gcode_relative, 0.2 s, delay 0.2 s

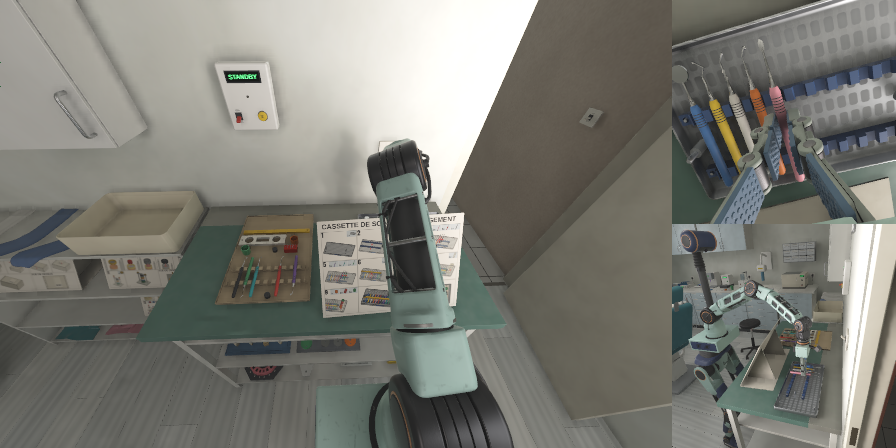R 655 -130 58, 0 0 -100, 0 -100 0, 10. Base. Camera 3 131 682, 72 -3 -69, -4 -100 0

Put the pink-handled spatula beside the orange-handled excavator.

G91 G1 X0.0 Y0.0 Z0.0 A0.0 B0.0 C0.0 S7.2
